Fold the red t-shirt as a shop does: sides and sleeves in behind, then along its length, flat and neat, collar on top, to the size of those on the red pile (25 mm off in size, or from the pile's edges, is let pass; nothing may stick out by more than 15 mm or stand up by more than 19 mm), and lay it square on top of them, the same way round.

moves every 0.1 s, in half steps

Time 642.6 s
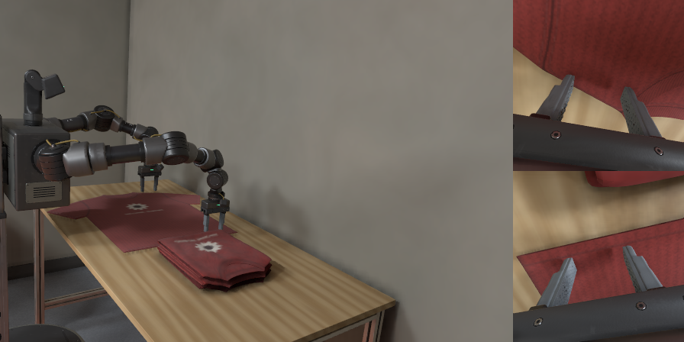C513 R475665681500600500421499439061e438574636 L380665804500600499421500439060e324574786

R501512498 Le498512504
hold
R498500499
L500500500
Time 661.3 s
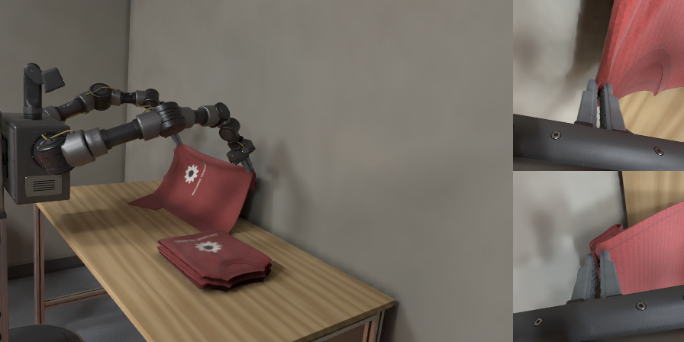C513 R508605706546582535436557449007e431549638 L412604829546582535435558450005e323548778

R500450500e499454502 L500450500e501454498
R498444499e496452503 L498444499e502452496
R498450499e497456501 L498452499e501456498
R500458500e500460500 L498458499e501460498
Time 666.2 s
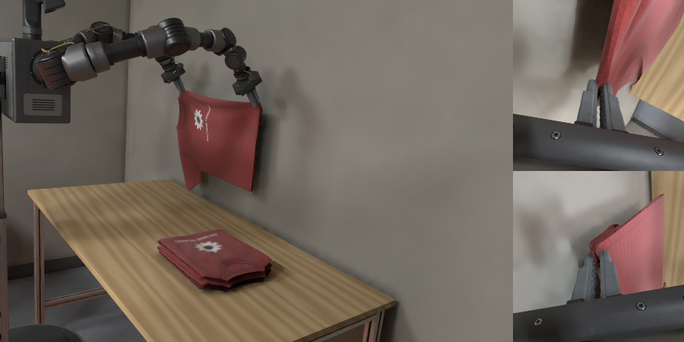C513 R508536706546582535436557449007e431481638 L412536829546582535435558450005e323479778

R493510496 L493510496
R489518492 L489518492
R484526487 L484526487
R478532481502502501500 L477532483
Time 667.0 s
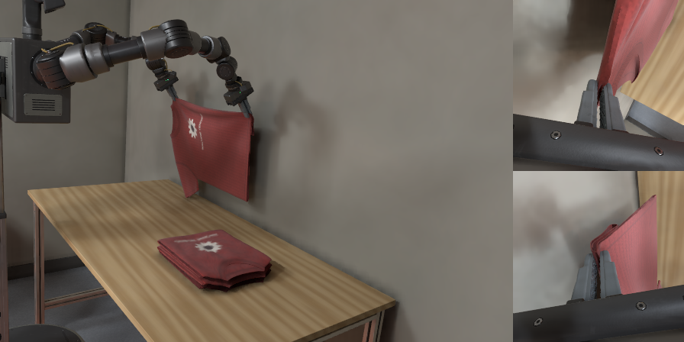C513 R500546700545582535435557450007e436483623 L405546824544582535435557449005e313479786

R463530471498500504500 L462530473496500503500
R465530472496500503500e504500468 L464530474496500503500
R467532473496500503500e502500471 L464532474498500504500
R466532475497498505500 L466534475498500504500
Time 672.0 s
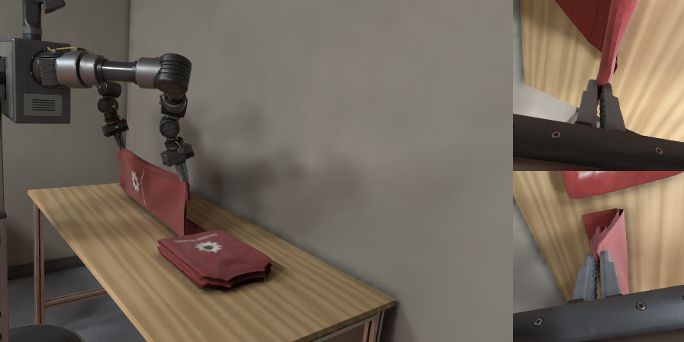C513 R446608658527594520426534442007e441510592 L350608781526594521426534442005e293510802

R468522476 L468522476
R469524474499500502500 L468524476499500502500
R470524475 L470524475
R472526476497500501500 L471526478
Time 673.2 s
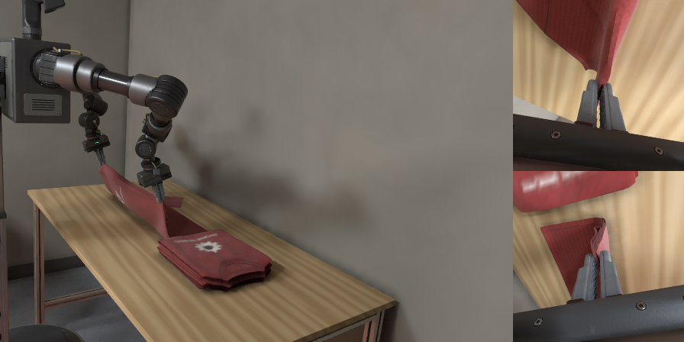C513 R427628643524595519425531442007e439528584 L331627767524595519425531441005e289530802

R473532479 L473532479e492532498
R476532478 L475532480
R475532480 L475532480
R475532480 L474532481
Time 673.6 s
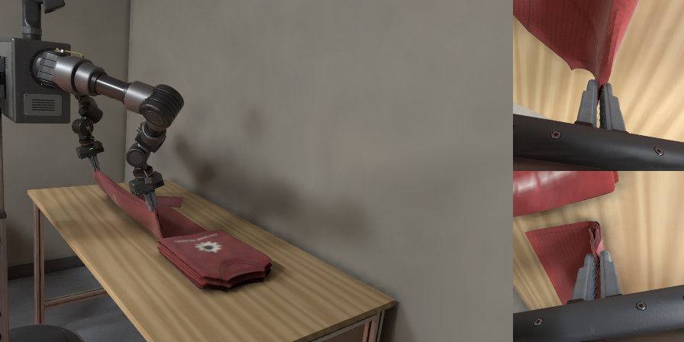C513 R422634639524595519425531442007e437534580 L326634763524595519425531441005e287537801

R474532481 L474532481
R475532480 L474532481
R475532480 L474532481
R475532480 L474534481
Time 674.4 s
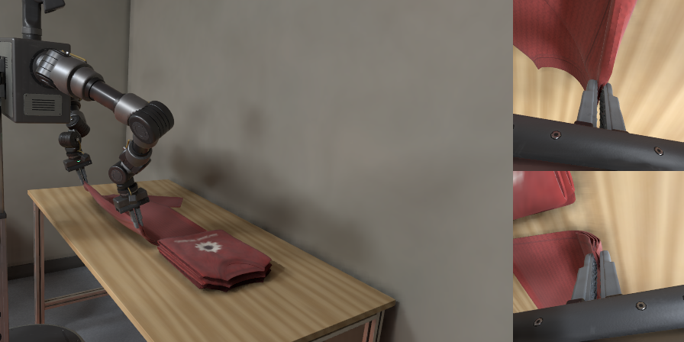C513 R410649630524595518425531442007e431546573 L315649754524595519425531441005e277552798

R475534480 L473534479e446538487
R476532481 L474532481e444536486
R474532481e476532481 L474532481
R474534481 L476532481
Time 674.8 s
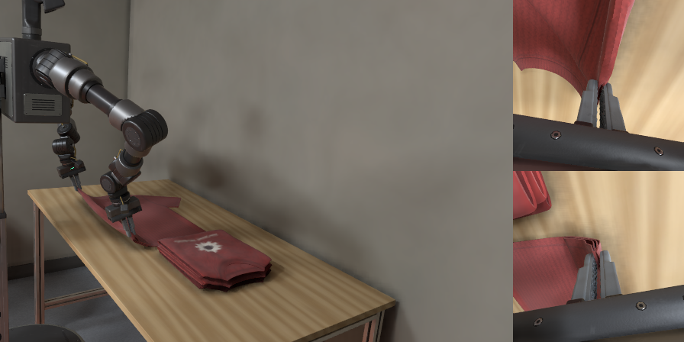C513 R405656626524595518425530442007e427552570 L309656750524595519425531441005e268560795

R475534480 L475532480
R476532481 L476532481
R478528481 L477528483
R478522486 L481522485
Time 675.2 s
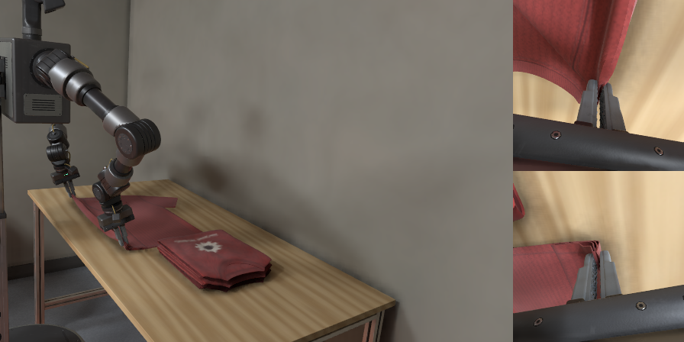C513 R401662622524595518425530442007e423558568 L305662746524595519425531441005e265565792

R485516490 L487516491
R490510493 L492510494
L496504495
R500502500
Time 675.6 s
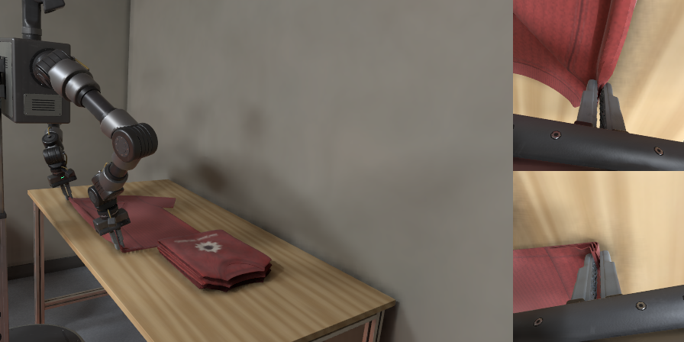C513 R398666620524595519425531442007e421560568 L302666744524595519425531441005e264567791

hold
R500500500 L500500500
hold
R498500499500500500520 L500500500500502500520
R498498499
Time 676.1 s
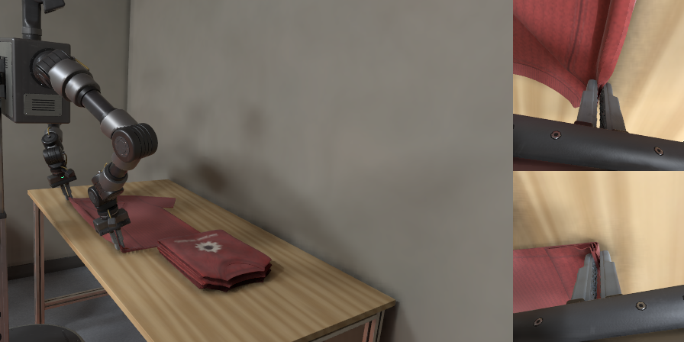C513 R398666620524595519425531442007e421560568 L302666744524595519425531442005e264567791

R500498500499500502500 L500498500499500502500
R500496500 L498498499
R500496500497500501500 L498498499497500501500
R496496498 L496498498496502503500
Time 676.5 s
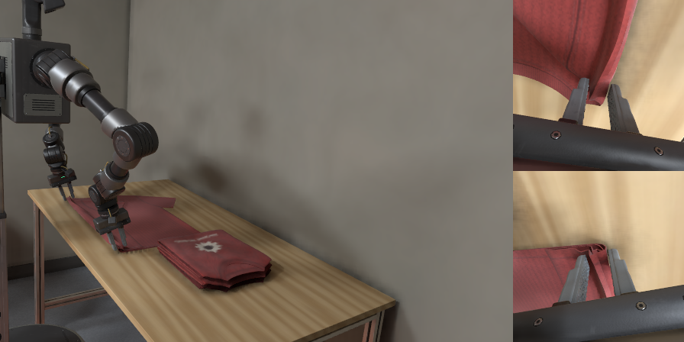C513 R398665620524596517425529441027e422559568 L302665744524596517424529442025e264566791

R496496498499500502500 L496496498
R494496494498500504500 L496496495498500504500
R494496494497500505500 L494494494
R490492493497500505500 L492490494498500504500
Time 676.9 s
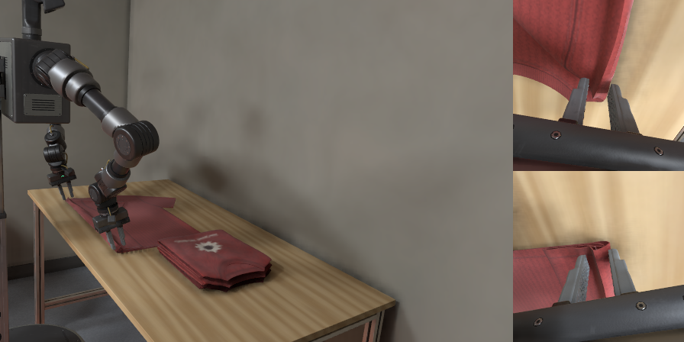C513 R396664619521596516424526441027e422558568 L301664743522596516424527441025e264565792

R489488492495500504500 L487488491497500505500
R487484491495500504500 L487486491497500505500
R489484492 L487484491495500504500
R489484492497500505500 L489482492494500506500
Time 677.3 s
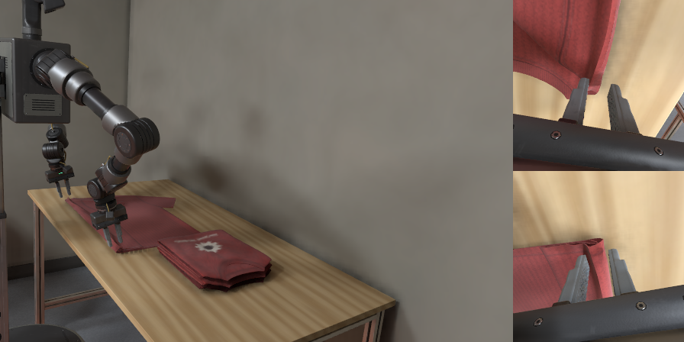C513 R394661617518597514423523440027e423556566 L298661741518597513423523441025e264564793

R490482493496500507500 L490482493494500506500
R496480495494500506500 L495480493496500507500
R496478498494500506500 L497480496496500507500
R497476501494500506500 L500476500494500506500
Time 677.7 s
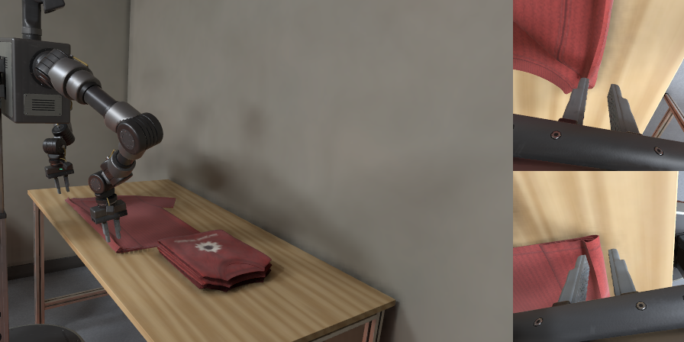C513 R393656617514598510422517440027e425553567 L297656740514599510422517440025e268562794

R500474500494500506500 L501474503494498506500e530484507
R505470503494500508500 L503472504495500509500e542482507
R506470506494500508500 L505472507495500509500e546478507
R507480504 L505480507
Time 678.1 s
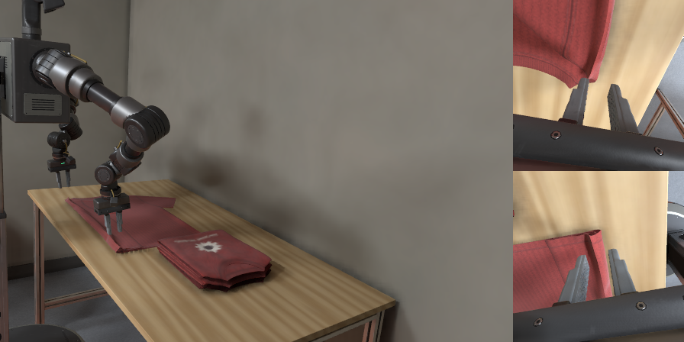C513 R394650618509599507422511439027e429548571 L298650741509599506421511439025e275558796

hold
hold
hold
hold
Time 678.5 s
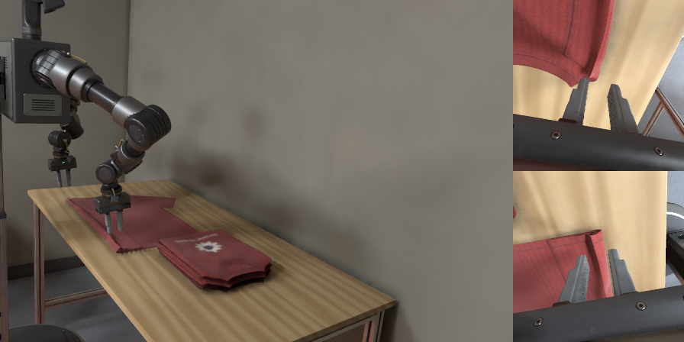C513 R394650617509599506422511439027e430548572 L298650741509599506421511439025e277557796

R508500506499500502516 L510500503500500500516
R518500514 L522498510499500502500
R531500523e514488528 L537498515
R542500532499500502500 L550498520499500502500
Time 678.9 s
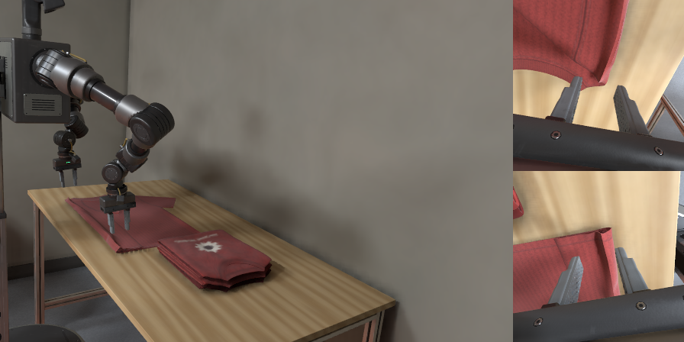C513 R398650621508599506421510439043e431547575 L304650743508600506421510439041e280555796

R554500543 L564496525499500502500
R562500549496500503500 L573496528498500504500
R566498554 L579494531
R567498552498500504500 L581494532499500502500
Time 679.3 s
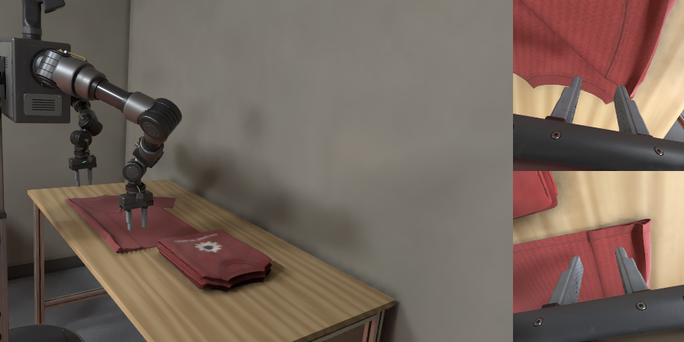C513 R412650631506600504421508439043e435544584 L319649749506600505421508439041e289551796

R567500552498500504500 L579494531498500504500
R566500551e515486549 L577494530e547478493
R567498552499500502500 L579496531499500502500e547478493
R566498551498500504500 L579496531499498502500
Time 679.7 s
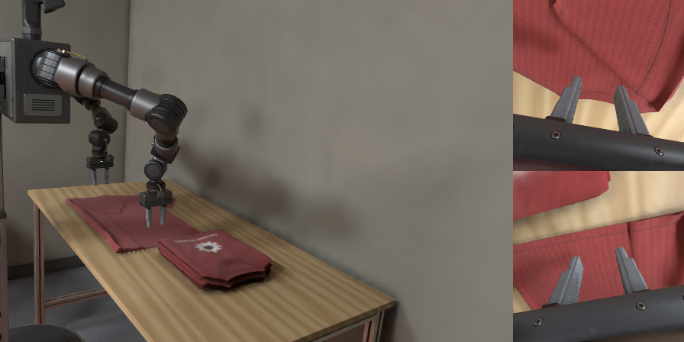C513 R424650641504600503421505439043e438541594 L334648755504600503421505439041e299546795

R565498553 L581494532497500501500
R566498554497500501500 L579494531496500503500
R566500551497500501500 L579494531
R566500551498500504500 L579494531499500502500
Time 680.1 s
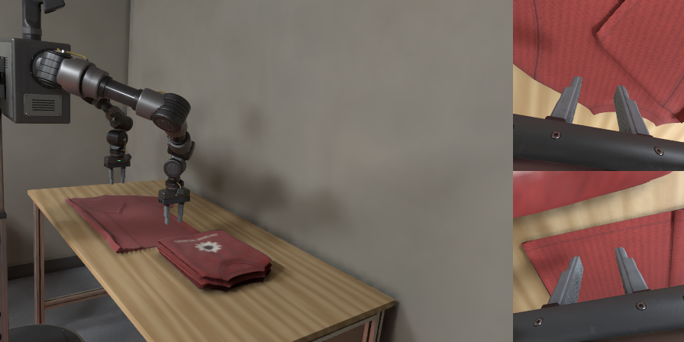C513 R440650654502600501421502439043e440540604 L353647763502600501421502439041e309544792

R568500550e502496564 L578496533499500502500
R567498552497500501500 L579496531499500502500
R558498545497500501500 L567496527499500502500
R545498538 L556496523
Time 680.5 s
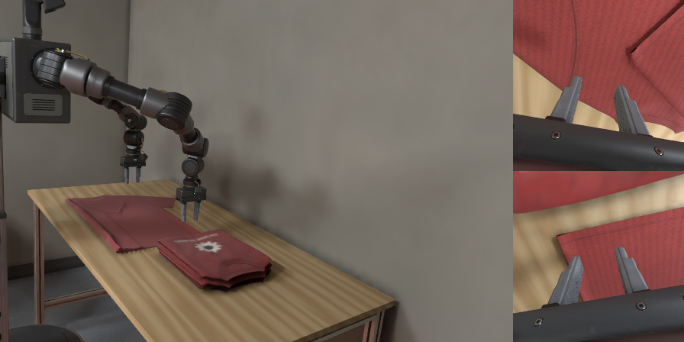C513 R453650664500600500421500439043e439540618 L369646769500600500421500439041e319542786

R531498526500500500500 L539496516
R522498519500500500500 L527496510500500500500
L512498504
R504500502 L504498500
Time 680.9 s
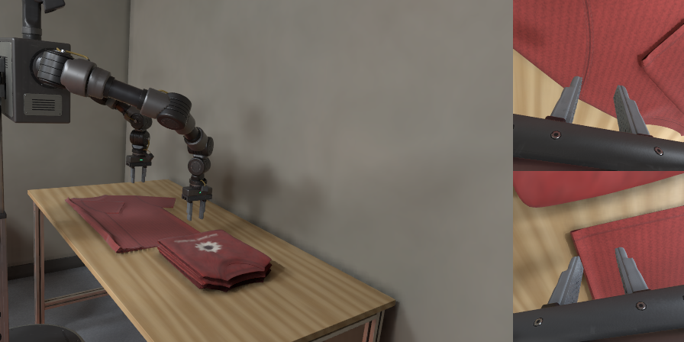C513 R457649667499600500421499439043e438541624 L373646771500600500421500439041e324542782

hold
hold
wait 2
Re503500499 Le502500501
R500498500
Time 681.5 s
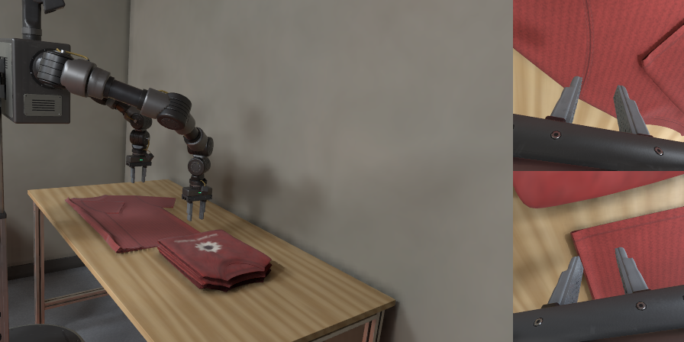C513 R457650667500600500421500439043e438541624 L373646771500600500421500439041e324542783

Re505504496 Le500504504
Re506506494 Le499506506
Re506508494 Le499508506
Re506508494 Le499508506
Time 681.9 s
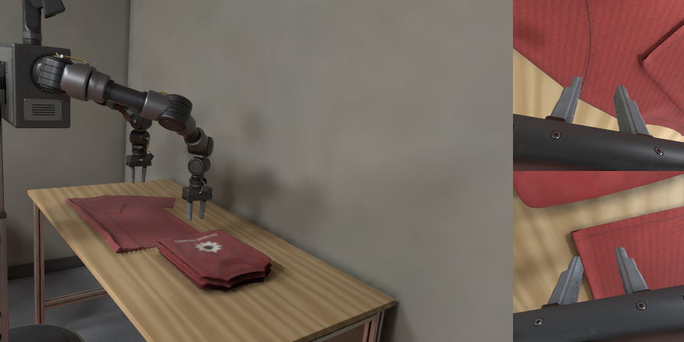C513 R457649667500600500421500439043e439542623 L373645771500600500421500439041e324543784

Re506510492 L500498500e498510508
Re507510490 Le498512508
Re506512489 Le498512508
Re505512491 Le498512508
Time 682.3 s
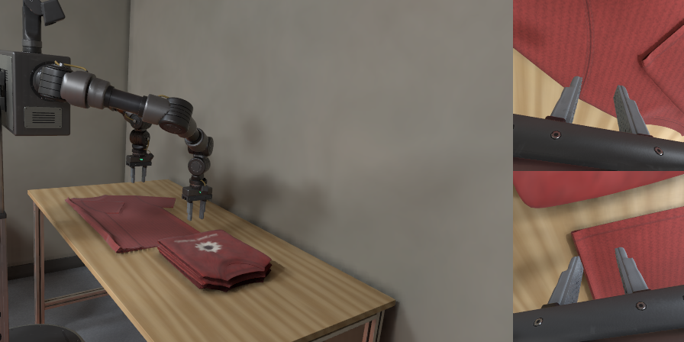C513 R457649667500600500421500439043e440544620 L373645771500600500421500439041e323545786

Re505512491 Le498512508
Re505512491 L500498500e498514508
R500498500e505514491 Le498514508
Re505514491 Le499514506
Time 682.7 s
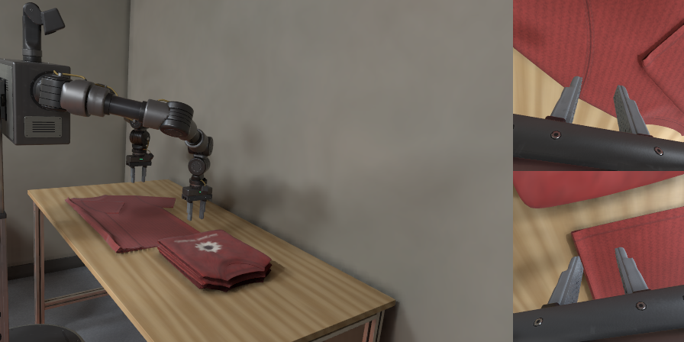C513 R457649667500600500421500439043e442547618 L373645771500600500421500439041e322548787

Re504514493 Le499514506
Re504514493 Le497514505
Re504514493 Le498514504
Re503514495 Le498512504
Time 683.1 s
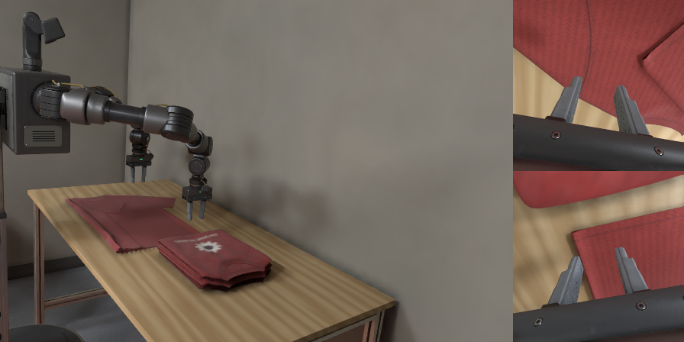C513 R457649667500600500421500439043e442550616 L373645771500600500421500439041e321551789

Re502512496 Le500512504
Re503514495 Le498514504
Re501516494 Le500512504
Re501514494 Le498510504
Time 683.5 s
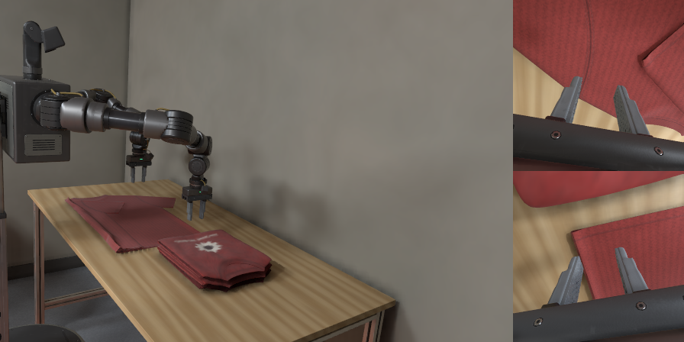C513 R457649667500600500421500438043e443553615 L374645771500600500421500439041e321553790

Re501514494 Le498514504
Re501516494 Le498514504
Re500512496 Le499512502
hold
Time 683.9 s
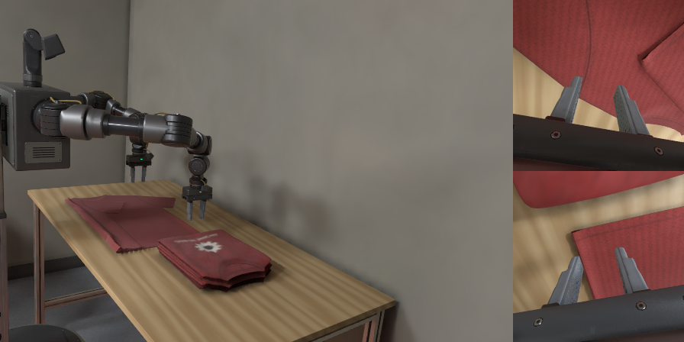C513 R457649667500600500421500439043e443556614 L373645771500600500421500439041e320556790

Re500502500 Le502502501
Re500506500 Le500504500
hold
L500500500
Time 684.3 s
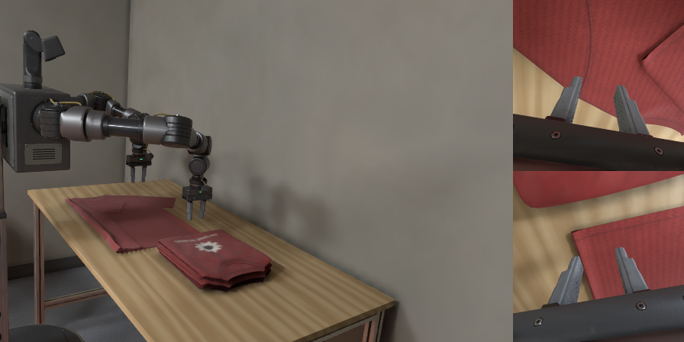C513 R457649667500600500421500439043e443556613 L373645771500600500421500439041e320557790

Re500500500 Le500502500
Re498504499 Le500504500
Re499510497 Le498508499
R500500500e498518495
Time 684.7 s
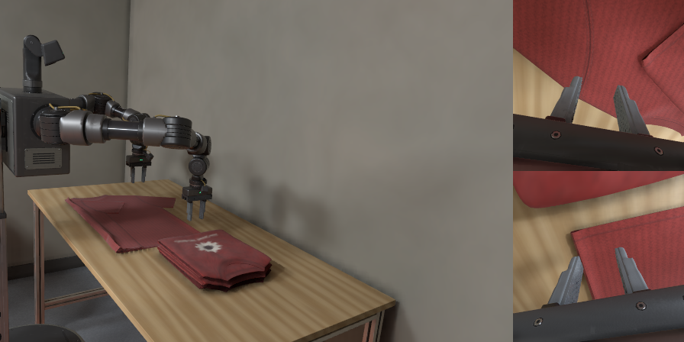C513 R457649667500600500421500438043e443557613 L373646771500600500421500439041e319558790

Re498518495 Le496516498
Re499514497 Le498516499
Re499512497 L500500500e498512499
Re498510499 Le501508498
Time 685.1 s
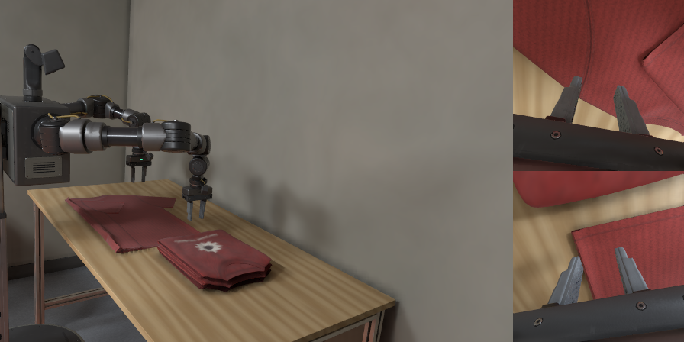C513 R457649667500600500421500439043e442561612 L373645771500600500421500439041e319560791

Re498510499 Le501508498
R500500500e500506500 Le499504497
Re499506502
R500502500
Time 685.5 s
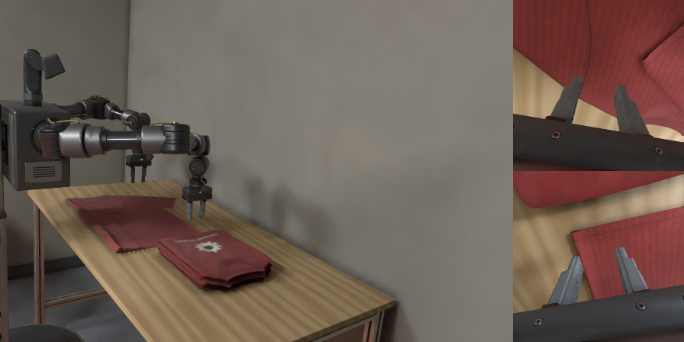C513 R457649667500600500421500439043e442562612 L373645771500600500421500439041e318562790

hold
L500502500
hold
hold
R500502500 L510500503
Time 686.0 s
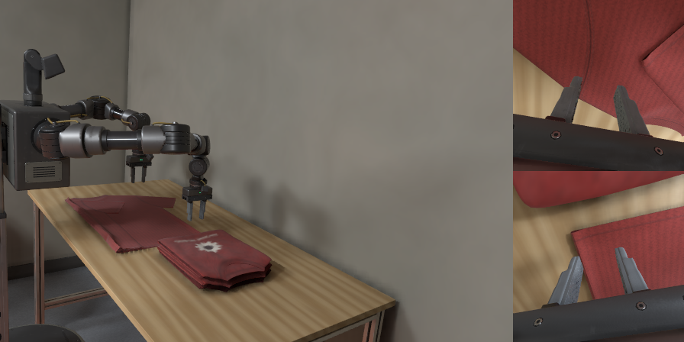C513 R457649667500600500421500439043e442562612 L373646771500600500421500439041e318562790

R500506500e498496504 L521500507e518492487
R502512501e499494506 L536504513e532480474
R502514501e499498506 L551506518e541474465
R502518501e500504504 L565510523e555476452
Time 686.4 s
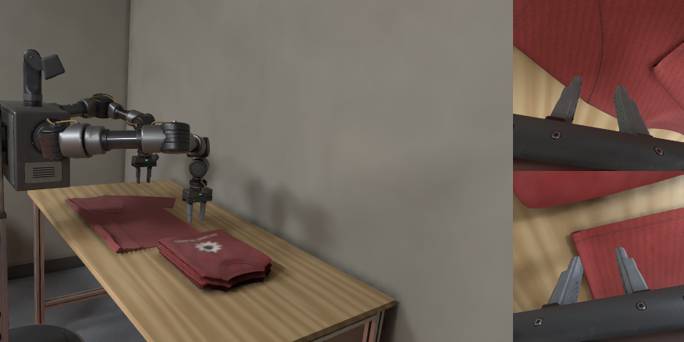C513 R458651667500600500421500439043e442562613 L381646774500600500421500439041e324558786

R504522502 L573514530e561492446
R504524502 L573518530
R503524504 L568524530
R503524504 L564532530
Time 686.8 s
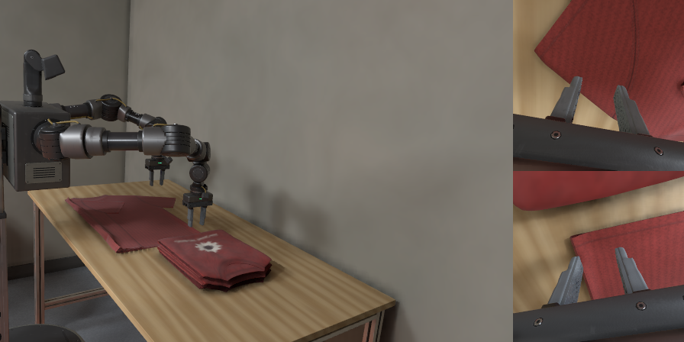C513 R458656668500600500421500439043e442564614 L396650780500600500421499439041e338560774

R504522502 L558538527502498501500
R503520499 L548542521
R502518501 L539542516
R502512501 L526534514501500498500
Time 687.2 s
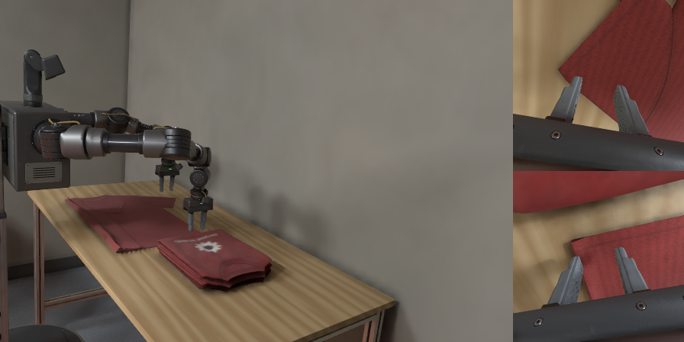C513 R459661668500600500421500439043e442567615 L406658785499600500421499438041e351574757

R499506502 L516522509
L506512506
L502506501
hold
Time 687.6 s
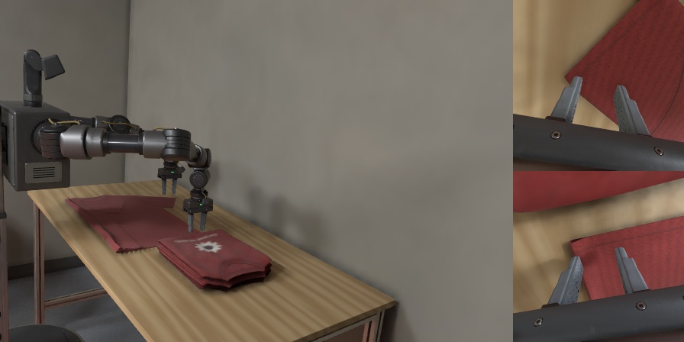C513 R459662668500600500421500439043e442568616 L408661786499600500421500438041e353579753

hold
L500500500
R500498500 L500498500
Re499504497 Le501506498
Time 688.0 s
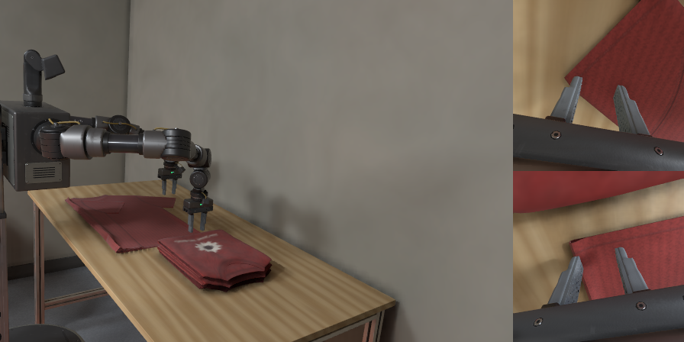C513 R459662668500600500421500439043e442568615 L409661786500600500421500438041e353579753

Re500508496 Le499508502
Re498512495 Le499510502
Re498512495 Le498508504
Re498514495 Le498508504
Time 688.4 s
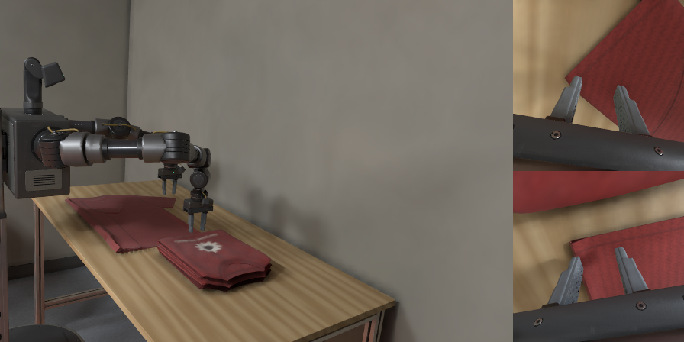C513 R459662668500600500421500439043e442570615 L409661786500600500421500438041e353581753

Re499514497 Le501508503
R500500500 L500500500
R500502500e500506500 Le499504502
hold
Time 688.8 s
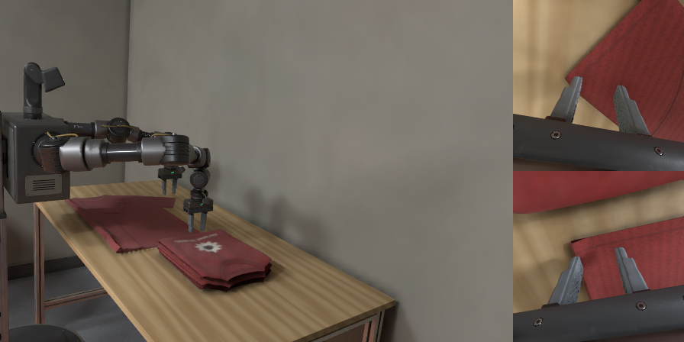C513 R459662668500600500421500439043e442572614 L409661786500600500421500438041e353583753

hold
hold
hold
hold
R500504500 L500506500
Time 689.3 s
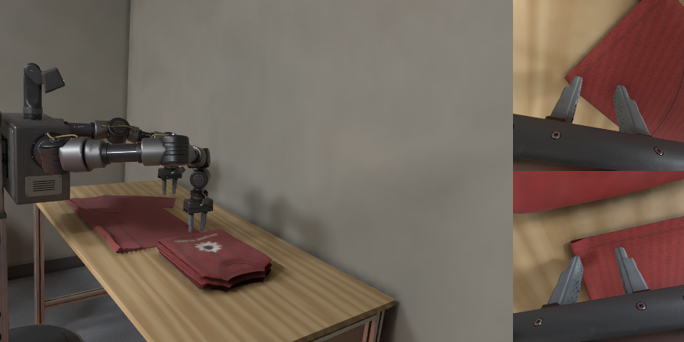C513 R459662668500600500421500439043e442572614 L409661786500600500421500438041e352583754

R500510500e500496504 L499512502
R502520501e500496504 L499520502500502500500
R503524499e500500504 L499526502501502498500
R501522498 L499526502
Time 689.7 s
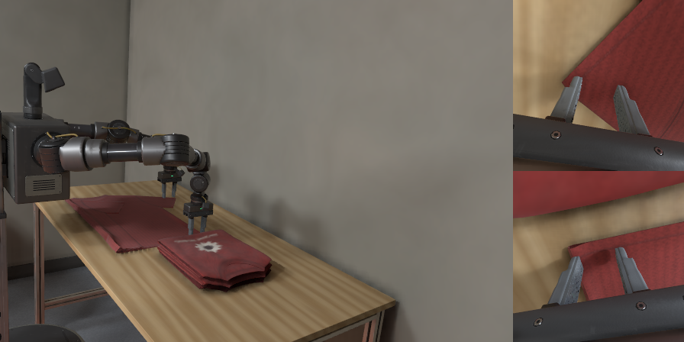C513 R459666668500600500421500439043e442572615 L409666786500600500421500439041e352585754

R500512500 L499514502
R500506500501500498500 L500506500
hold
hold
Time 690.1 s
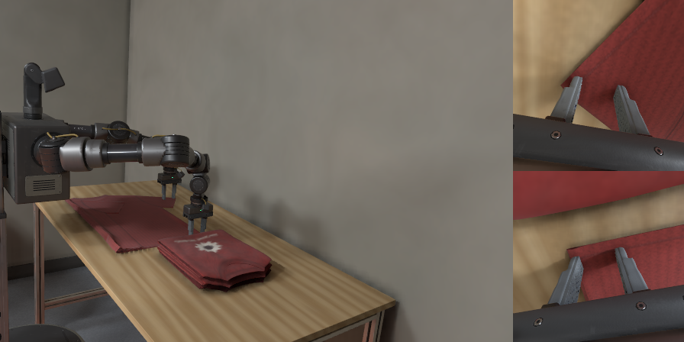C513 R459667668500600500421500439043e442573615 L409667786500600501421500439041e352586754

hold
R500502500
R500504500 L500504500
R500506500 L498506499
R500506500 L498508499
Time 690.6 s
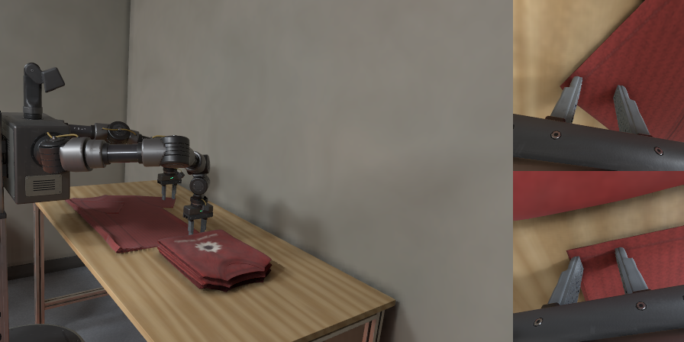C513 R460668668500600500421500439043e442574615 L409668786500600500421500439041e352587754

R498504499 L499506502
R497504501 L499506502
R500506500 L500506500
L500506500
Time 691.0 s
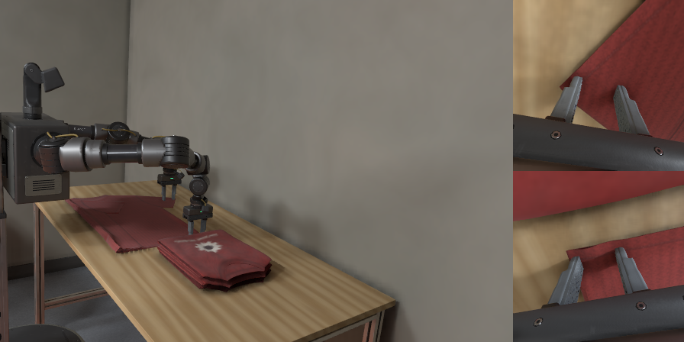C513 R459669668501600500421501439043e442574615 L409669786500600501421501439041e352588754

hold
R500506500 L500508500
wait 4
R500506500500500500495 L498506499500500500496
R498506499
R496506498500500500490 L496508498499500502490
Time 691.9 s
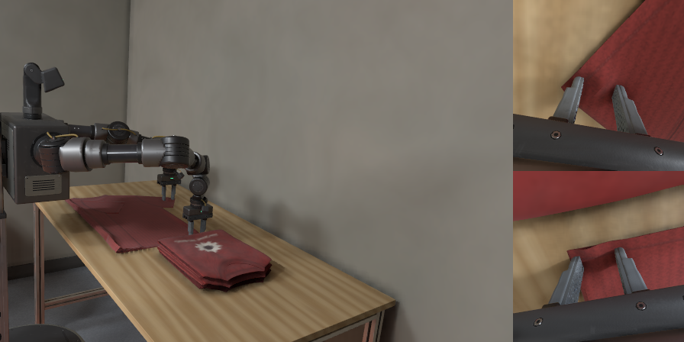C513 R459669668501600500421501439038e442574615 L408669786501600500421501439038e352587755

R496506498 L496508498
R497506496499500502497 L497506496500500500497
R496506495 L496508495
R496506495500502500496 L495508497500500500497
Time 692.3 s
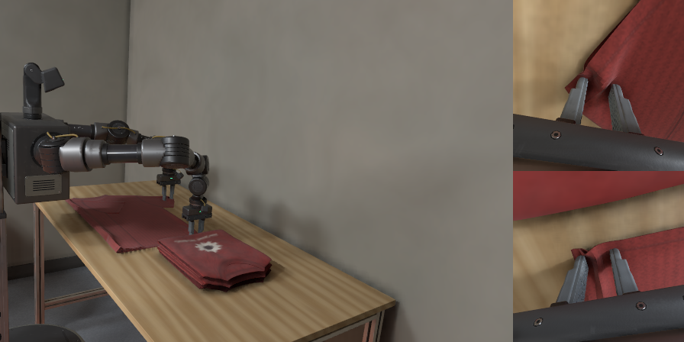C513 R458669668500600500421500439030e442574615 L408669786501600500421501439028e351586756

R496506495 L494506494
R496506495500500500496 L496506495499500502496
R496506495 L496508498
R497506496499500502496 L496508498500500500496
